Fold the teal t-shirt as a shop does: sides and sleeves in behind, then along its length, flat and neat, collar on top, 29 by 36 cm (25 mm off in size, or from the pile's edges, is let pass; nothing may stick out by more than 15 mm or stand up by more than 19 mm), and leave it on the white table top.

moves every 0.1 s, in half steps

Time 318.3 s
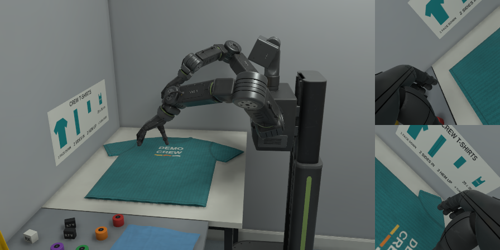C520 R484621671500600500401500514081t513490603i518589604m503590605r489590602l476588586e559574725 L469630562500600500599500487081t513510603i518411604m503410605r489410602l476412586e548569510

R502498500 L502498500
L501498496
L497496485504494501500
L492490463507488504500
L485486435513478505500e528520470
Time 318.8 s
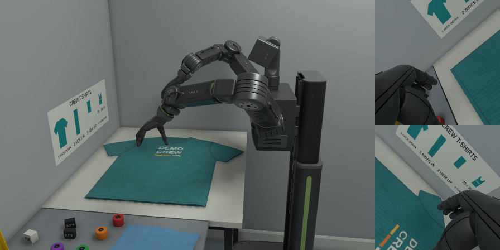C520 R484621671500600500401500514081t513490603i518589604m503590605r489590602l476588586e559574725 L468629560499600502599501489081t513510603i518411604m503410605r489410602l476412586e549570509

L482486405521470507500e541532458
L480490378529462507500e550546448
L479500357537454507500e554568437
L482518345544450506500e555588433
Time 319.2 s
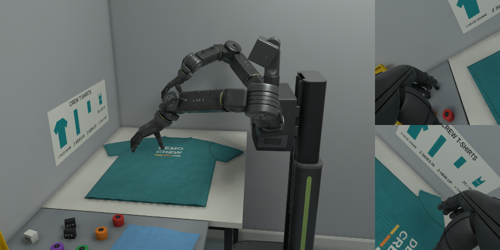C520 R484621671500600500401500514081t513490603i518589604m503590605r489590602l476588586e559574725 L465628543494599515600505508081t513510603i518411604m503410605r489410602l476412586e557577501

L484546346550450504500e548608436
L483576364555452501500e534628442
R502500500 L478608396559458496500e513646454
L469634441562466492500e487660468
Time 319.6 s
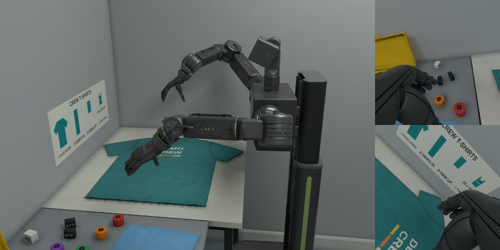C520 R484620671500600500401500514081t513490603i518589604m503590605r489590602l476588586e559574725 L462637521485590541594500535081t513510603i518411604m503410605r489410602l476412586e564597491

L455654497561476488500
L440658562557488485500e425658511
L425652622549500483500e397642537
L417628673539512485500e372614560
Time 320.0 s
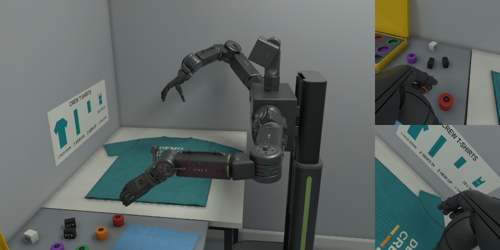C520 R484621671500600500401500514081t513490603i518589604m503590605r489590602l476588586e559574725 L453661524485573567589480541081t513510603i518411604m503410605r489410602l476412586e555622491

L414600714524522487500e353578582
L418566731510530492500e345540598
L425534733495534497500e348508611
L436506713480538506500e357470616
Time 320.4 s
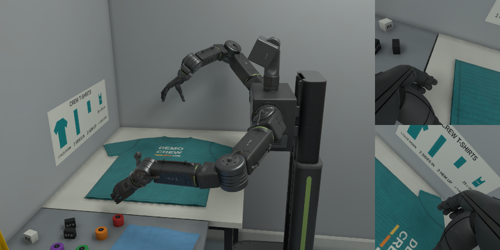C520 R484621671500600500401500514081t513490603i518589604m503590605r489590602l476588586e559574725 L439675558500565576592471526081t513510603i518411604m503410605r489410602l476412586e532632504

L447486678464540514500e378446613
L454470631445544522500e401424604
L461458577429548530500e426412587
L465450525420548534500e449414568
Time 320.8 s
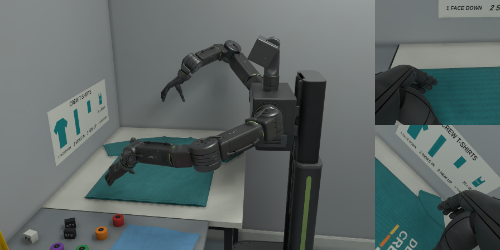C520 R484621671500600500401500514081t513490603i518589604m503590605r489590602l476588586e559574725 L431673582509582556598483508081t513510603i518411604m503410605r489410602l476412586e514622520

L470446487416546533500e467418552
L473448465421542528500e480430538
L479454458433534523500e490444526
L486464464449524516500e493460519
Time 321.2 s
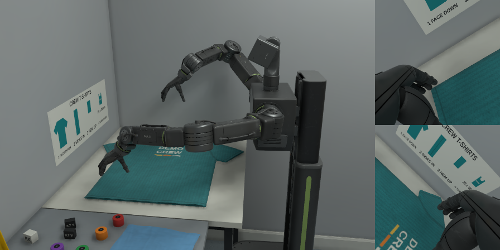C520 R484621671500600500401500514081t513490603i518589604m503590605r489590602l476588586e559574725 L426665577503599514599498488081t513510603i518411604m503410605r489410602l476412586e510610526

L493476476469514509500
hold
hold
L500496498
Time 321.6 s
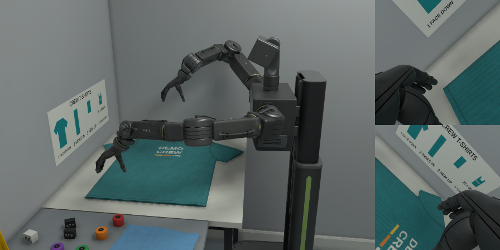C520 R484621671500600500401500514081t513490603i518589604m503590605r489590602l476588586e559574725 L425663573500600500598500482081t513510603i518411604m503410605r489410602l476412586e510607527

hold
L502498500
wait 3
L504498501
hold
hold
L504498501
hold
hold
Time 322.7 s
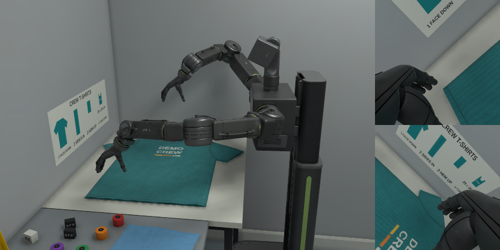C520 R484621671500600500401500514081t513490603i518589604m503590605r489590602l476588586e559574725 L425663574500600500598500482081t513510603i518411604m503410605r489410602l476412586e510607527

hold
R491502504t500505501i500495501m500494500r500495500l500496502 L502500499t500495501i500505501m500506500r500506500l500504502
R477504511t500510501i500490501m500489500r500489500l500492504 L502502500t500490501i500510501m500511500r500511500l500508504
R458508519500502500500t500510502i500494501m500496500r500494500l500496502 L500506500t500490502i500506501m500504500r500506500l500504502
R442512527t500502500i500499500m500499500r500499500l500502499 L500508502t500498500i500501500m500501500r500501500l500498499
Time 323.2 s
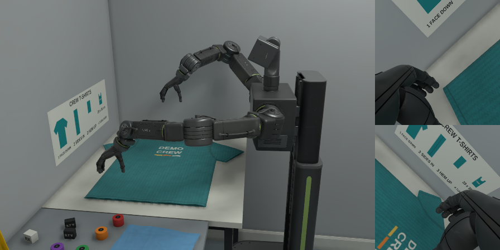C520 R481621672500600500401500514071t513498605i518581606m503582605r490581602l476582589e557575724 L425663574500600500598500482071t513502605i518419606m503419605r490419602l476418589e510607527

R428518536t500502500i500498500m500497500r500498500l501500500 L498510501t500498500i500502500m500503500r500502500l501500500
R420524542500502502500t500512501i500493501m500495500l500497502 L498512501t500488501i500507501m500505500r500503500l500503502
R418530548500504502500t500501500i500499500m500498500r500499500l500501500e458520486 L498514501t500499500i500501500m500502500r500502500l500499499
R421536553t500505500i500498500m500499500r500498500l500498501 L500516502t500495500i500502500m500501500r500501500l500501501
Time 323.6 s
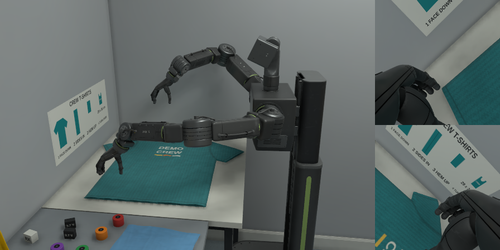C520 R469625678501600500401501515061t513505606i518577606m503579605r490580602l476582589e551578723 L424665574500600500598500482061t513495606i518423606m503421605r490420602l477418589e509608528

R429538555501504502500t501514499i500493500m500496500r500499500l500498501 L500516500t500486499i500507500m500504500r500501500l500502501
R435540556501504502500t500500499i500500499m500499500 L498516500t500500499i500500499m500501500l500502501
R445542557t500494499 L498514501t500506499
R455546559 L498514501
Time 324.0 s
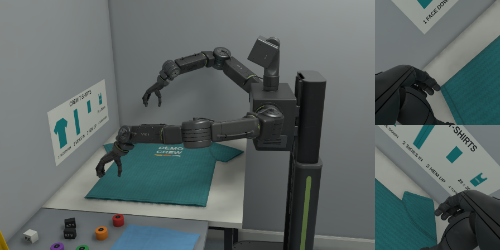C520 R457631687500600500401500517058t513507605i518576605m503578605r490579602l476580590e546582722 L424668574500600500598500482058t513493605i518423605m503422605r490421602l477420590e509610529

R464550565t500493500i500502500 L498514501t500507500i500498500
R471554571 L500516500
R475560576500502500500e491536510 L500516500
R479564579 L498514500
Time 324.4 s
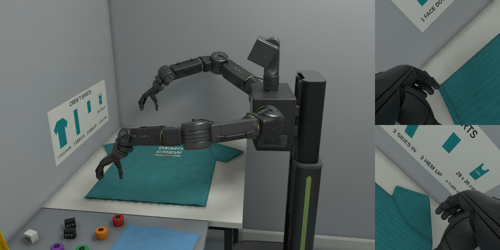C520 R451640697500600500402500517066t513500605i518579605m503578605r490579602l476580590e544588723 L423671574500600500598500482066t513500605i518421605m503422605r490421602l477420590e508611529

R483568580 L498514501
R488570577 L498514501
R493574572 L500516502
R496576567e498560518 L500518500
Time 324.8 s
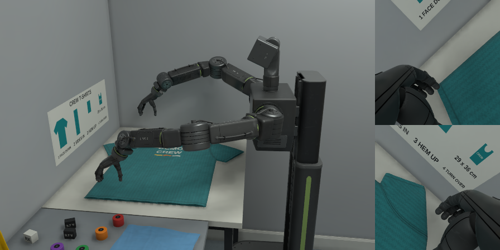C520 R448651710501600500402501518066t513500605i518579605m503578605r490579602l476580590e543595726 L422673574500600500598500482066t513500605i518421605m503422605r490421602l477420590e507613530

R501580558e497554514 L500518500
R502582552 L498520500
R504586544 L498522500
R505588538 L498524500
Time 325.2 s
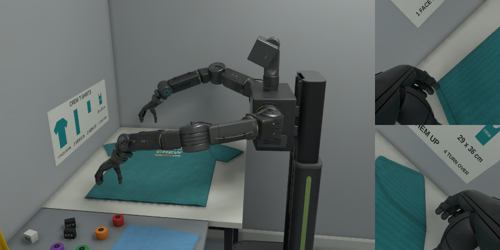C520 R448664718501600500402501518066t513500605i518579605m503578605r490579602l476580590e543603728 L422676574500600500598500482066t513500605i518421605m503422605r490421602l477420590e507614531

R505584530 L500522500
R505578524 L500520500
R504562517 L500516500
R503548511 L500512500
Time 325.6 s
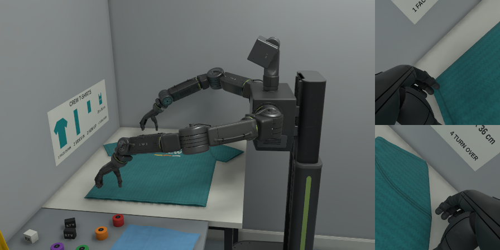C520 R448677723500600500402501518066t513500605i518579605m503578605r490579602l476580590e542610728 L421680574500600500598500482066t513500605i518421605m503422605r490421602l477420590e506616532

R505530505 L502508499
R504514501
L502500499
hold
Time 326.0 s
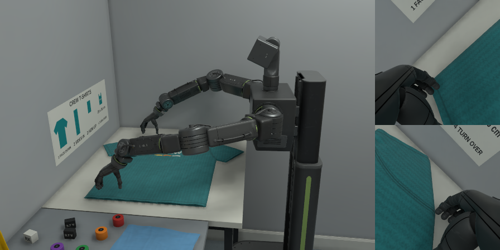C520 R448681724500600500402500518066t513500605i518579605m503578605r490579602l476580590e542612728 L421681574500600500598500482066t513500605i518421605m503422605r490421602l477420590e506617532

hold
hold
hold
R502496499
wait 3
R503502497 L502502499e496496507
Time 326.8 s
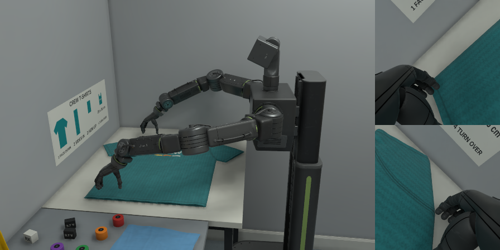C520 R448681724500600500402500518066t513500605i518579605m503578605r490579602l476580590e542612728 L421681574500600500598500482066t513500605i518421605m503422605r490421602l477420590e506617532

R503506495 L504508499
R504514493 L504514499
R502520492 L504520501
R502524492 L504524501
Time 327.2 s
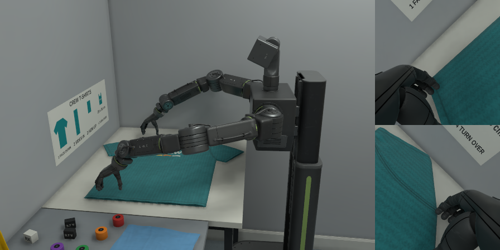C520 R448683723500600500402500518066t513500605i518579605m503578605r490579602l476580590e541612728 L421683575500600500598500482066t513500605i518421605m503422605r490421602l477420590e506617533

R502524492 L504524501
R502520492 L504522499
R501516494e492506492 L504516499
Re494500492 L504510499
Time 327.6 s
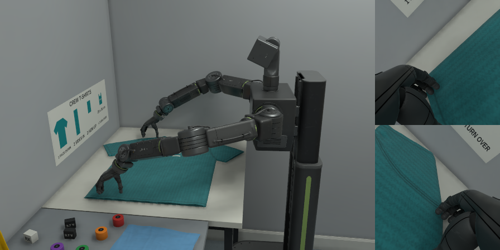C520 R448686722500600500402500518066t513500605i518579605m503578605r490579602l476580590e540614727 L421687575500600500598500482066t513500605i518421605m503422605r490421602l477420590e506619533

hold
hold
hold
hold
R502502499 L502502500
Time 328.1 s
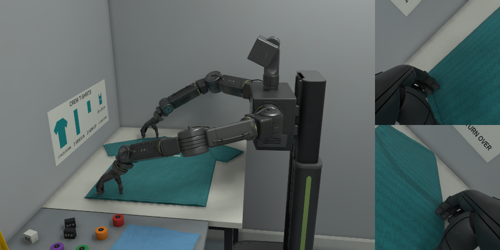C520 R448687722500600500402500518066t513500605i518579605m503578605r490579602l476580590e540614727 L421688575500600500598500482066t513500605i518421605m503422605r490421602l477420590e506619534

R502506499 L502506500
hold
hold
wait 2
R502502499 L502502499
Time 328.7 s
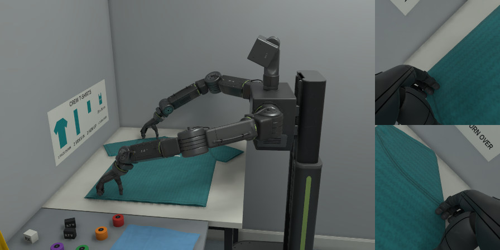C520 R448688722500600500402500518066t513500605i518579605m503578605r490579602l476580590e540614726 L421689575500600500598500482066t513500605i518421605m503422605r490421602l477420590e506619534

R502504499 L502504499
hold
hold
L504500499
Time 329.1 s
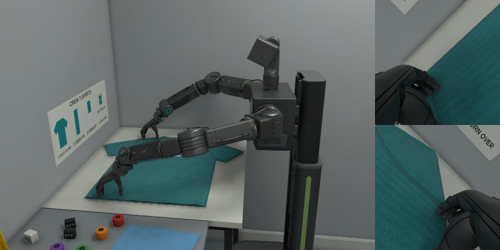C520 R448689722500600500402500518066t513500605i518579605m503578605r490579602l476580590e540615726 L421689575500600500598500482066t513500605i518421605m503422605r490421602l477420590e506620534

hold
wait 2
R502500499 L502502500
R502502499
L502502500
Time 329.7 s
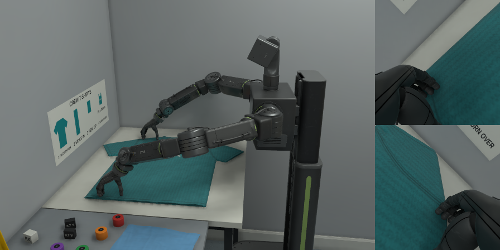C520 R448690722500600500402500518066t513500605i518579605m503578605r490579602l476580590e539615726 L421690575500600500598500482066t513500605i518421605m503422605r490421602l477420590e506620534

R502502499
L502500499
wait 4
R502500499 L502500499
R502502499 L502502499
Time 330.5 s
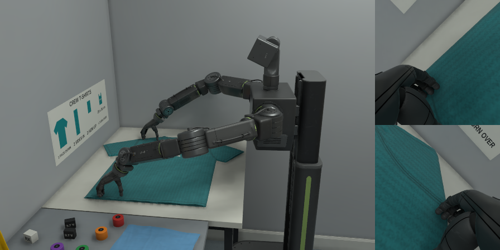C520 R448690722500600500402500518066t513500605i518579605m503578605r490579602l476580590e539615726 L421690575500600500598500482066t513500605i518421605m503422605r490421602l477420590e506620534

hold
L504502501
hold
hold
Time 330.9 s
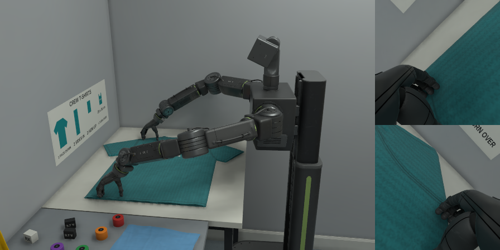C520 R448690722500600500402500518066t513500605i518579605m503578605r490579602l476580590e539615726 L421691575500600500598500482066t513500605i518421605m503422605r490421602l477420590e506621534

hold
R502502499 L502502499
R502504499 L502504499
hold
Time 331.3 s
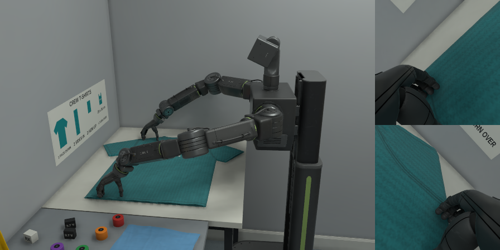C520 R448691722500600500402500518066t513500605i518579605m503578605r490579602l476580590e539615726 L421691575500600500598500482066t513500605i518421605m503421605r490421602l477420590e506621534

hold
R502504499 L502506500
R502506499 L502508500
hold
hold
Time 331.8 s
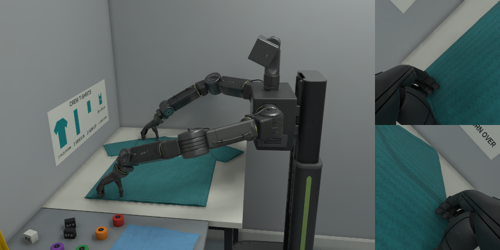C520 R448691722500600500402500518066t513500605i518579605m503579605r490579602l476580590e539616726 L421691575500600500598500482066t512500605i518421605m503422605r490421602l477420590e506621535

Rt500502500i500497500m500497500r500497500l500498501 Lt500498500i500503500m500503501r500503500l500502501
Rt500507500i500491500m500491500r500492500l500492502 Lt500493500i500509500m500509501r500508500l500508502
Rt500511500i500488500m500488500r500488500l500489502 Lt500489500i500512500m500512500r500512500l500511502
Rt500511500i500488500m500488500r500488500l500489501 Lt500489500i500512500m500512500r500512500l500511501
Rt500511500i500495500m500495500r500495500l500496500 Lt500489500i500505500m500510500r500505500l500504500
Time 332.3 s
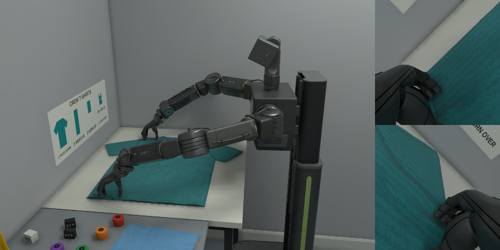C520 R448691722500600500402500518050t513506605i518569605m503568605r490568602l477569592e539616726 L421691575500600500598500482050t512494605i518431605m503431605r490432602l477431592e505621535

Rt500510500i500495500m500495500r500495500l500497500 Lt500490500i500505500m500505500r500505500l500504500
Rt500504500m500499500r500495500l500496500 Lt501496500m500501500r500505500l500504500
Rt501517497i500489498m500494499r500494500l500495500 Lt502483497i500511498m500504499r500506500l500506500
Rt503529492i500482496m500491498r500495500l500495500 Lt503471492i500518496m500508498r500505500l500505500
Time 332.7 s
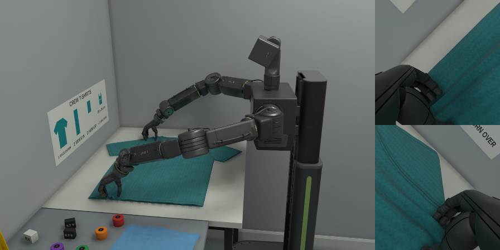C520 R448691722500600500402500518038t512513605i518564605m503564605r490562602l476564592e539616726 L421691575500600500598500482038t512487604i518436605m503436605r490438602l477436592e505621535

Rt503533489i499481495m500489497r500495500l500495500 Lt503467490i499519496m500511498r500504500l500505500
Rt502521493i499486497m500491499r500493500l500493500 Lt502478493i499514497m500509499r500506500l500506500
Rt500503500i500494500m500495501r500492500l501492500 Lt500496500i500506500r500507500l500508500
Rt500496503i500497501r500493500l501493500 Lt499503502i500504500m500504501r500507500l500507500
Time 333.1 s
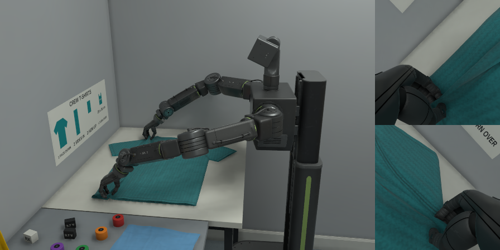C520 R448691722500600500402500518003t514536599i517551603m503553603r490555602l476556592e539616726 L421691575500600500598500482003t514463599i517449603m503446603r490445602l476443592e505621535

Rt499495503r500494500l500494500 L503504497t499506503i500504500r500506500l500506500
Rt499494503i500498501m500498501r500495500l500495500 Lt499507503i500503500m500502501r500505500l500505500
Rt499495502r500496500 Lt499506503i500501501r500504500
Rt499495502r500497500l500497500 Lt499505502r500503500l501503500
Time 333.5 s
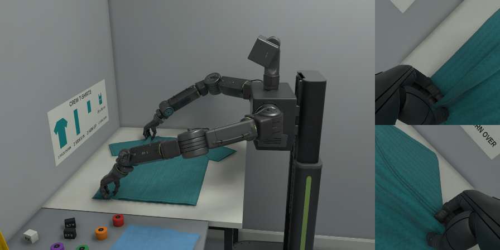C520 R448691722500600500402500518007t513530603i517549604m504551604r490548603l477550592e539616726 L421691575500600500598500482007t513470603i517451604m503449604r490452602l476450592e505621535

Rm500499500r500497500l500497500 Lm500500501r500503500
Lt500503501m500501501l500502500
Rr500498500 Lr500502500
Rt500498501m500499501l500499500 Lt500503501l500502500
Rt500497501
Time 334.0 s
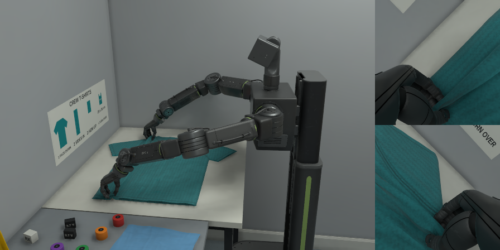C520 R448691722500600500402500518009t513528604i517549605m504550605r490545603l477547592e539616726 L421691575500600500598500482008t513472603i517451605m503451605r490455602l477453592e505621535

Lr500501500
Rt500498500m500499500r500498499l500499500
Rt500505499i500496500m500498500 Lt500496499i500504500m500502500
Rt501515494i500491497m500495498 Lt501485495i500509498m500504499
Rt503526488i499485494m500492497 Lt503475488i499515494m500508497r500501500l500501500
Rt504528486i499484493m500491497r500499500l500498499 Lt504473486i499516492m500508496r500502500l500502500
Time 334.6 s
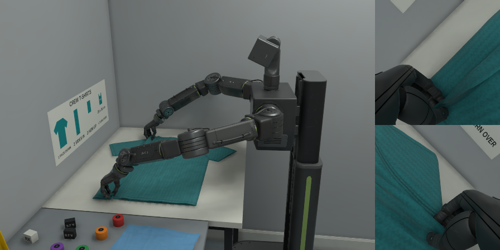C520 R448691722500600500402500518002t513532603i517546604m503546604r489543602l476545592e539616726 L421691575500600500598500482001t513467602i517454605m503453604r490456602l477454592e505621535

Rm500492497 Lm501508497
Rt504527486i500484493r500498500 Li500516493
Rt504528485i500482492m501491496r500497500l500498500 Lt503475487i497517493m501508497r500502500l500501500
Rt504529485r500497500 Ll500502500
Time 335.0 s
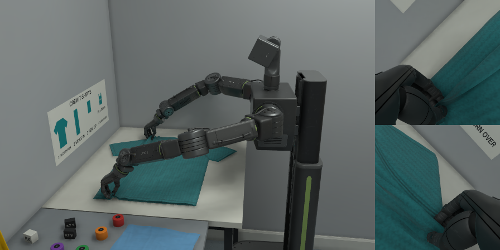C520 R448691722500600500402500518001t512532603i517546605m502546605r489543602l476543591e539616726 L421691575500600500598500482000t513466602i517453605m504454604r490457603l477456592e505621535

Rm502490496r500497500l501498500 Li500518492m500509496r500502500
Ri500481492l501498500 Lt504474486i497518491r500502499
Rt505530484r500497499 Ll500501500
Ri500481491 Lt504474486i498519491m501509496
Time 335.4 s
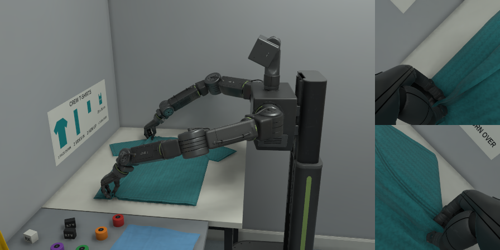C520 R448691722500600500402500518001t513531604i516545605m505545605r489540603l477541591e539616726 L421691575500600500598500482000t513466602i519454605m503455605r489460602l477458592e505621535

Rm499490495l500499500 Lr500501500
Rt504531483i499481491
Ri499481491 Lm501509496l500501500
Lr500501500
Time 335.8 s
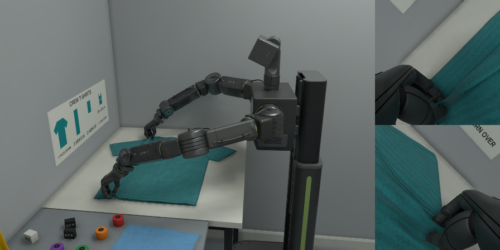C520 R448691722500600500402500518001t513531604i518544606m503545605r489539602l477540592e539616726 L421691575500600501598500482000t513466602i518454605m504455605r489460602l476459592e505621535

Rm501490495
Rt504532483 Lt504473486
R502502499 L502504499
R502492499e497488497 L502494499m499510495e499490504
